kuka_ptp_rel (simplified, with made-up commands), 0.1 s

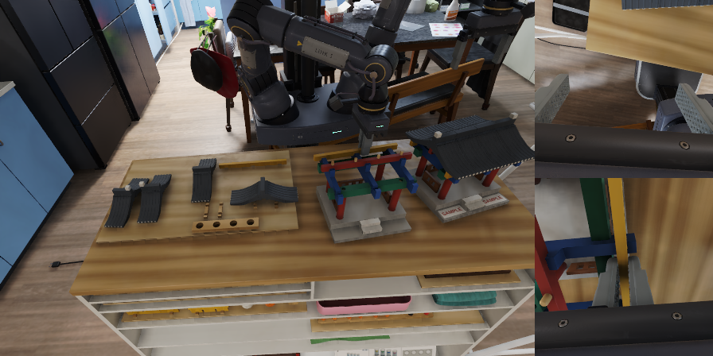R joints -15 47 30 80 -37 76 145, 470 29 150, -1 0 -100, -100 1 1, 9. L joints 1 -5 -10 94 -20 87 -10, 340 372 287, 0 0 -100, 0 -100 0, 110. Torso joints 539. Base. Camera 1066 -274 650, -73 5 -68, 14 99 -8

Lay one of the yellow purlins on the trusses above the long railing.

R: PTP_REL {A1 -0.05, A2 0.12, A3 -0.08, A4 -0.06, A5 -0.05, A6 0.04, A7 0.01}
R: GRIP(24.0)
